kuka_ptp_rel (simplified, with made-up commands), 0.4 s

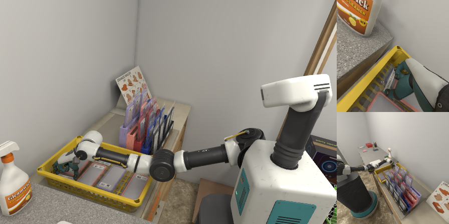R joints 60 0 40 1 -60 1, 728 -229 891, 1 2 -100, 100 -1 1, 42, tips 15 14 125, 21 42 63, 3 99 126, -10 38 59, -21 38 54. Torso joints 341. Base. Camera 312 496 1650, 2 -89 -45, -99 -9 13

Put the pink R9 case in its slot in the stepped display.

PTP_REL {A1 0.62, A2 3.97, A3 5.88, A4 13.94, A5 -5.96, A6 0.39}
GRIP(26.7)
